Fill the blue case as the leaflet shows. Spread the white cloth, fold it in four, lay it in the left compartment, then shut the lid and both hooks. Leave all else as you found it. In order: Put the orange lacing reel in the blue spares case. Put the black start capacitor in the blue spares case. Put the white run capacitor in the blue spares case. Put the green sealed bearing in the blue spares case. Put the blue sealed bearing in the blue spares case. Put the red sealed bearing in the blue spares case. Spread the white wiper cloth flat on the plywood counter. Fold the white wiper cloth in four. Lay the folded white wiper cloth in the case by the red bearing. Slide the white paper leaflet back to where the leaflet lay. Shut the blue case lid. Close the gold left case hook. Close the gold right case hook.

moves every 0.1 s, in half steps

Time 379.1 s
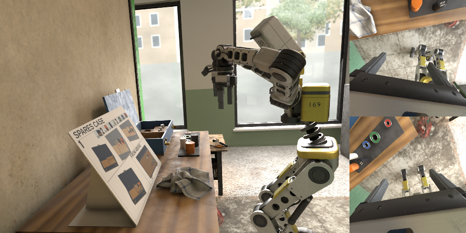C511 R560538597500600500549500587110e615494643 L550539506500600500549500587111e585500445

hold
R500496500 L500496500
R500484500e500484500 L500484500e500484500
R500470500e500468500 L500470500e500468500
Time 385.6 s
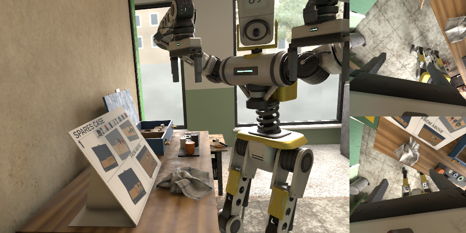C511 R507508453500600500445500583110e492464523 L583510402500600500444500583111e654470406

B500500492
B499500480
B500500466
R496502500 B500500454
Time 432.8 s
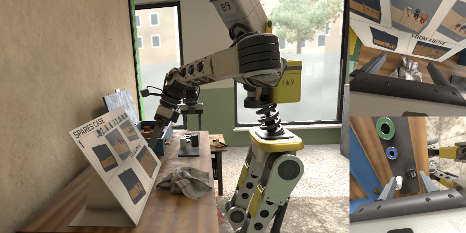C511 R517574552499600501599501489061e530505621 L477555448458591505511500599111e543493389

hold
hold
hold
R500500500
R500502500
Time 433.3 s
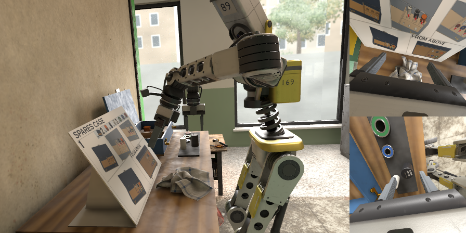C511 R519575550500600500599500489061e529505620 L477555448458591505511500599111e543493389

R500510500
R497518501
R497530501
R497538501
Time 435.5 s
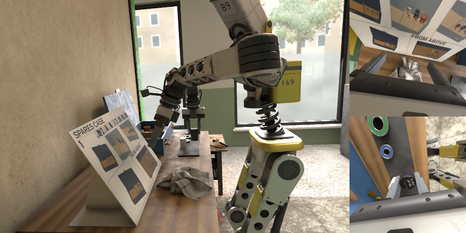C511 R518577551500600500599500489036e529507620 L477555448458591505511500599111e543493389

R471436523
R451450539
R434462552
R425474561
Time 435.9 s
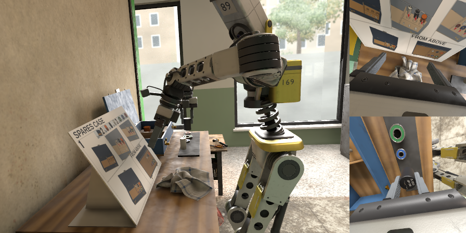C511 R508566558500600500599500489036e534500625 L477555448458591505511500599111e543493389

R421482563
R420490565
R420496565
R418500564
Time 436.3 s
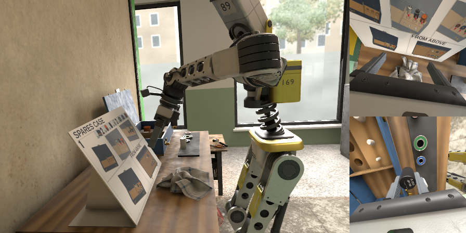C511 R491563572500600500599500489036e537500627 L477555448458591505511500599111e543493389

R418502564e489498491
R418502564e481494485
R418500564
R420500565
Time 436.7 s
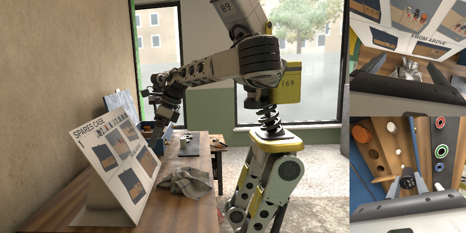C511 R473564586500600500599500489036e534500624 L477555448458591505511500599111e543494389

R420502565
R421506563
R424510558
R439526548
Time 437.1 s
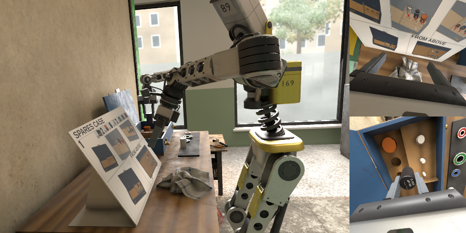C511 R456565599500600500599500489036e526502616 L477555448458591505511500599111e543494389

R454546536
R471558523
R484558512
R494544503
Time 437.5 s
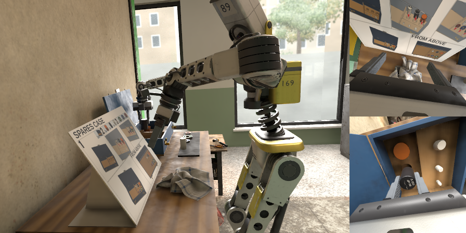C511 R449575605500600500599500489036e520508609 L477555448458591505511500599111e543494389

R497526501
hold
hold
R499500497
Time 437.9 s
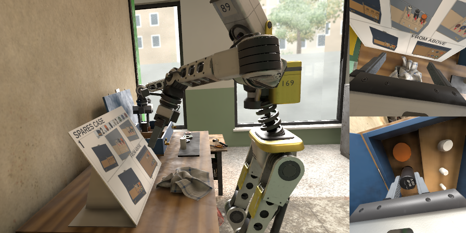C511 R449579605500600500599500489036e520510609 L477555448458591505511500599111e543494389

hold
hold
R500500500
R498502499
R498508499
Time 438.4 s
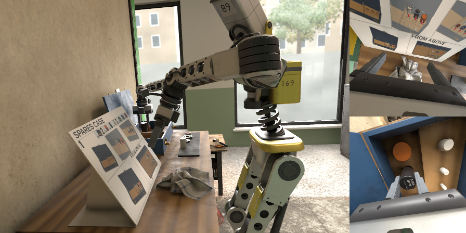C511 R449579605500600500599500489036e520510608 L477555448458591505511500599111e543494389

R498510499
R500510500
R500512500
R502512501
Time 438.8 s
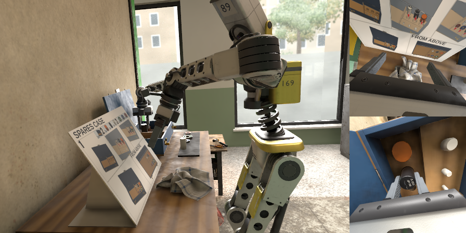C511 R449582605500600500599500489036e519512607 L477555448458591505511500599111e543494389

R500512500
R500510500
R500510500
R500510500
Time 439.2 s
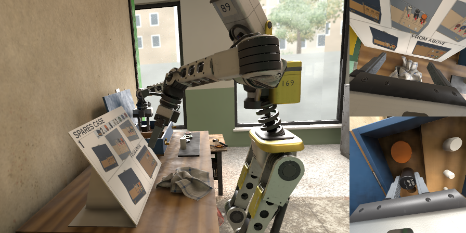C511 R449584605500600500599500489036e519513607 L477555448458591505511500599111e543494389

R500512500
R500512500
R500510500
R500506500
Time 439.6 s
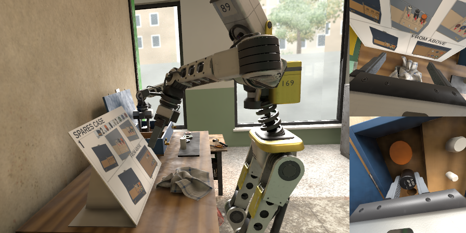C511 R449587605500600500599500489036e519514606 L477555448458591505511500599111e543494389

hold
hold
R500500500500500500510
hold
hold
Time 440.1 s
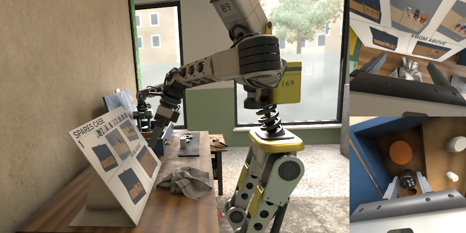C511 R449587605500600500599500489046e519514606 L477555448458591505511500599111e543494389

R500500500
R500494500
R500482500
R502462497
R507440492
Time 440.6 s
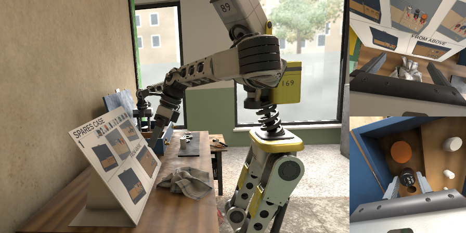C511 R449583604500600500599500489046e519512608 L477555448458591505511500599111e543494389

R518432480
R533442461
R550462443498500499508
R563482428
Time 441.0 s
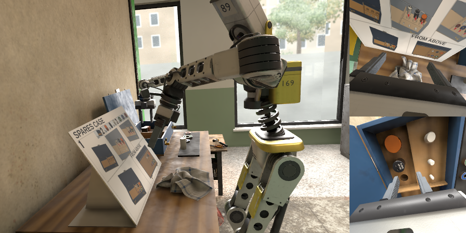C511 R455571597499600500599501489046e525505615 L477555448458591505511500599111e543494389

R570494420e527484529
R575498416e521486521
R573496415e512488511
R573498415
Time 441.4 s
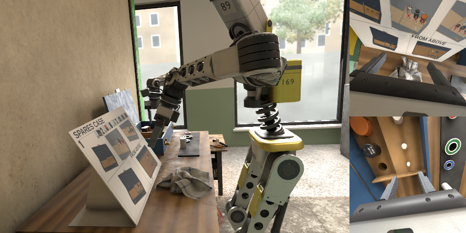C511 R471569579499600500599501489054e530502620 L477555448458591505511500599111e543493389

R572498417
R572500417
R572506417
R571516418
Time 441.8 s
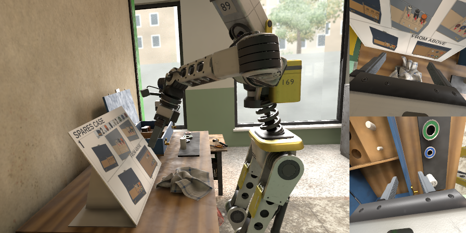C511 R487570562499600500599501489054e529502620 L477555448458591505511500599111e543493389

R568524419
R565528424
R556524437
R539518455
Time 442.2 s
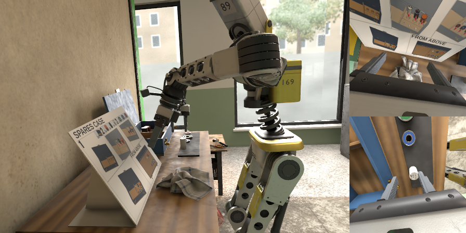C511 R501575546500600500599500489054e523505613 L477555448458591505511500599111e543493389

R521510475
R508504491
hold
hold
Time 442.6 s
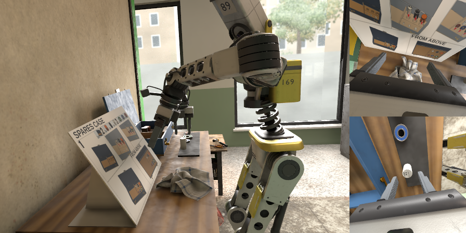C511 R504576543500600500599500489054e522506611 L477555448458591505511500599111e543493389

R500514500e497498496
R500528500e497508494
R498540499e497520494
R500548500e496524491
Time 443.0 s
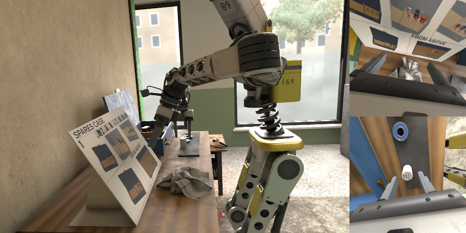C511 R503581543500600500599500489054e521508610 L477555448458591505511500599111e543493389

R500542500
R500528500
hold
R500504500
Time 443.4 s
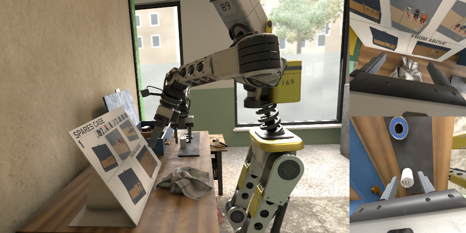C511 R504588543500600500599500489054e521511610 L477555448458591505511500599111e543493389

hold
R500500500500500500469
hold
hold
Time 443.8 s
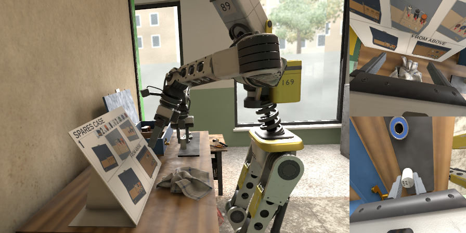C511 R503588543500600500599500489029e521511610 L477555448458591505511500599111e543493389

hold
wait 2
R500486500500500500490
R500468500
R499444502
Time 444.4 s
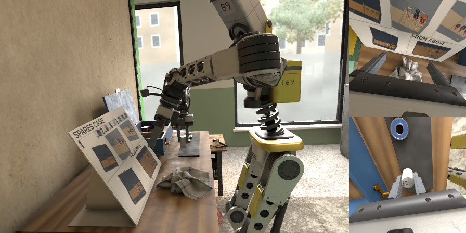C511 R503585543500600500599500489028e521510610 L477555448458591505511500599111e543493389

R495428504
R482426515
R465434531
R444448547
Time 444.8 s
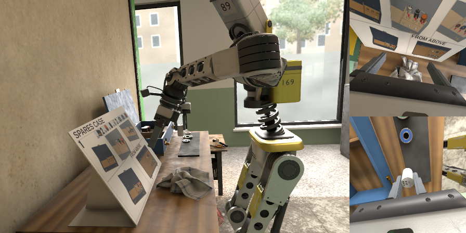C511 R500570546500600500599500489028e523502613 L477555448458591505511500599111e543493389

R427462560
R420478570
R417490570
R416498572
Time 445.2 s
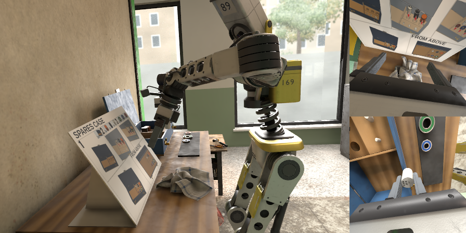C511 R483564560500600499599500489028e526500617 L477555448458591505511500599111e543493389

R416502572502500501500
R416502572e487496486
R416502572
R416502572
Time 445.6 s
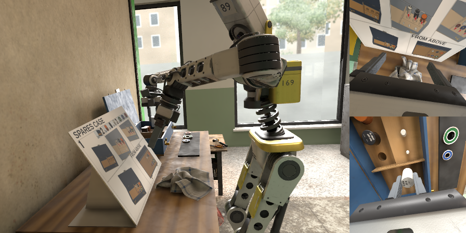C511 R465564575500600500599500489028e524501615 L477555448458591505511500599111e543494389

R421508568
R432524556
R446542543
R466558529
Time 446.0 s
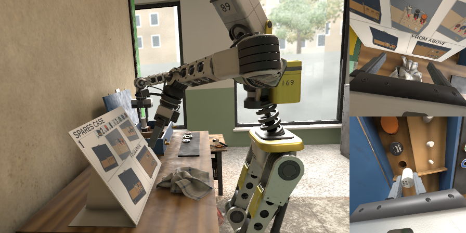C511 R450569588500600500599500489028e519505607 L477555448458591505511500599111e543494389

R481562514
R493548505
R497530501
hold
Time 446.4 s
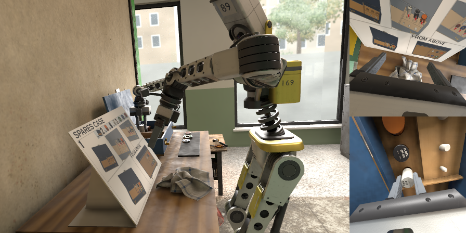C511 R447579590500600500599500489028e517510604 L477555448458591505511500599111e543494389

hold
R500500500
R500500500
hold
R498502499
R498504499
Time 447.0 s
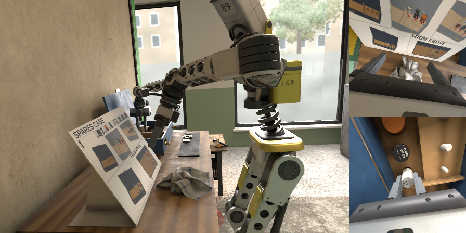C511 R447580590500600500599500489028e517511603 L477555448458591505511500599111e543494389

R498506499
R500510500
R500512500
R500512500
